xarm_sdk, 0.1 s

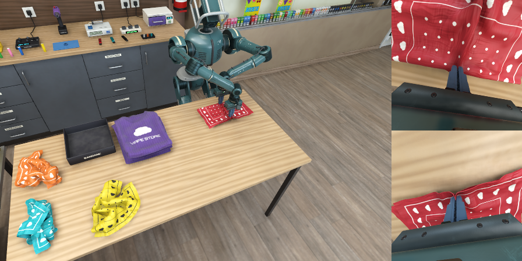R 483 0 36, 1 -1 -100, -1 -100 1, 2. L 336 1 35, 1 0 -100, -1 -100 0, 2. Base. Camera 1435 -786 1102, -61 34 -72, 43 90 6
right.set_servo_cartesian([482.7, -0.4, 36.1, 179.4, -0.4, -0.3])
right.set_gripper_position(17)
left.set_servo_cartesian([335.7, 1.3, 35.0, 179.9, -0.4, -0.3])
left.set_gripper_position(16)
base.move(0.0, 0.0, 0.0)

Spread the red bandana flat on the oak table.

right.set_servo_cartesian([482.7, -0.4, 48.1, 179.4, -0.4, -0.3])
right.set_gripper_position(0)
left.set_servo_cartesian([335.7, 1.3, 47.0, 180.0, -0.3, -0.4])
left.set_gripper_position(0)
base.move(0.0, -0.1, 0.0)
